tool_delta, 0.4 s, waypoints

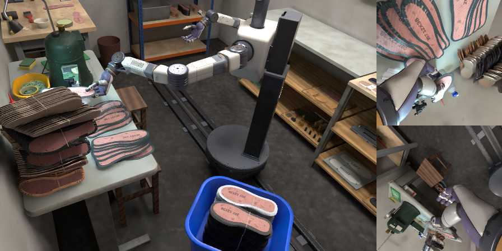R 20 794 1867, -85 -2 -53, -9 99 11, 47, tips 15 16 124, 21 78 125, 4 77 125, -12 78 122, -27 80 110. L -422 789 1129, -72 -11 -68, -1 -98 17, 0, tips 16 -39 124, 22 -54 126, 5 -53 124, -13 -50 122, -28 -50 110. Base. Camera 1706, 4 65 76, 100 -6 0

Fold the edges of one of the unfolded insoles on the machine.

R499499500500500500501t500500500i500500500m500500500r500500500 L477498499498498500500t500488496i499507498m500502499r501503499l500500500
